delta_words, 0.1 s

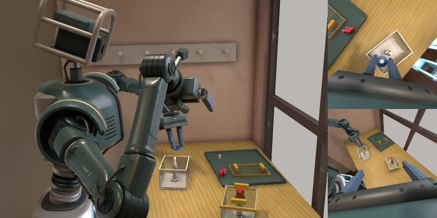R 60 256 992, 36 61 71, 92 -11 -37, 110. L 44 539 1477, 18 94 -28, -86 1 -52, 30. Base. Camera 684, 0 25 97, 100 2 0

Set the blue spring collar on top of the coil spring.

R right 0 L left 19 down 3 near 13 cw 4 close 4 B500500500
